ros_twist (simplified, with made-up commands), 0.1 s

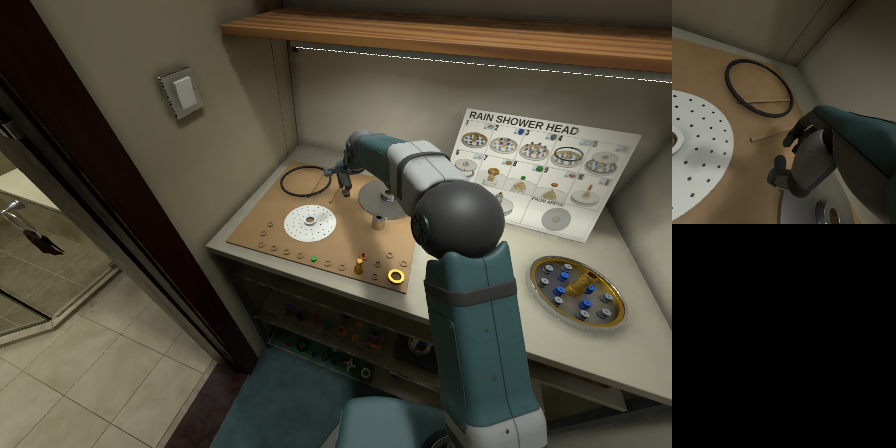R 657 328 60, -4 -3 -100, 88 46 -5, 8, tips 18 30 106, 18 64 108, 6 44 74. Base. Camera 18 193 581, 68 17 -71, 24 -97 0

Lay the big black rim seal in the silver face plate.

twist: {linear: {x: 0.037, y: 0.199, z: 0.011}, angular: {x: 0.00, y: 0.00, z: 0.19}}
gripper: {position: 0.008}
thumb: {thumb_x: 0.000, thumb_y: 0.000, thumb_z: 0.000}
index: {index_x: 0.000, index_y: 0.000, index_z: 0.000}
middle: {middle_x: 0.000, middle_y: 0.000, middle_z: 0.000}
cmd_vel: {linear: {x: 0.000, y: 0.000}, angular: {z: 0.00}}
